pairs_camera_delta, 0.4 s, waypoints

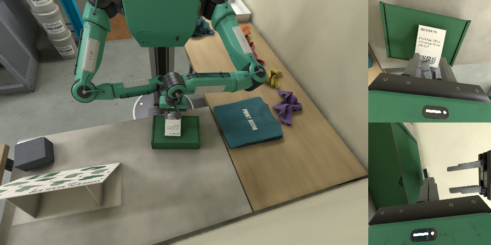R -53 -37 888, 37 84 -40, 10 -47 -88, 0. L -52 -28 816, -8 51 85, -100 -2 -8, 46. Base. Camera 863, 8 -51 -85

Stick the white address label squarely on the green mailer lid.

R: position x=-1 y=+0 z=-1 grip=-1 | L: position x=+0 y=+0 z=+0 rotation rx=+0.0 ry=+0.1 rz=+0.0 | base forward=+0 left=+0 turn_left=+0.0
